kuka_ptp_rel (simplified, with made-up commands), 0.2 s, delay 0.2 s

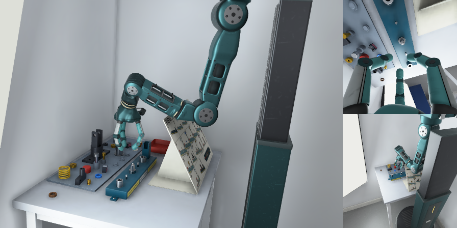R joints -20 3 114 -31 -100 -121, 395 75 143, -6 11 -99, -66 74 12, 38, tips 0 -27 152, 24 14 153, -24 14 152. Torso joints 801. Base. Camera -20 1106 563, 23 -94 -25, -96 -26 8

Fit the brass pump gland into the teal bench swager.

PTP_REL {A1 11.68, A2 4.77, A3 -3.37, A4 4.05, A5 -3.21, A6 -2.62}
GRIP(38.7)
